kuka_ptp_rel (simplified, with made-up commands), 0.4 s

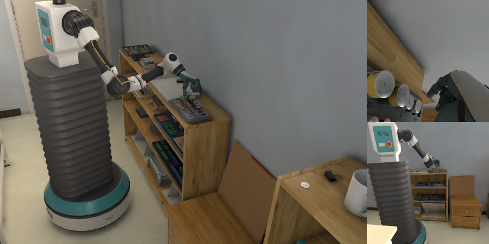R joints 8 36 94 -14 -84 24, 407 -575 956, -30 -51 -81, 81 -58 6, 39, tips 15 9 124, 15 84 125, 6 44 74, -10 41 66, -22 39 60. Torso joints 405. Base. Camera -681 -1735 1723, 57 65 -50, 76 -65 3

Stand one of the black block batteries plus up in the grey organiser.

PTP_REL {A1 12.52, A2 -10.67, A3 -7.10, A4 -6.09, A5 -11.44, A6 16.68}
GRIP(27.6)
SET_thumb({thumb_x -0.1, thumb_y 4.9, thumb_z -0.9})
SET_index({index_x 0.0, index_y -7.8, index_z -0.6})
SET_ring({ring_x 0.0, ring_y 0.0, ring_z -1.0})
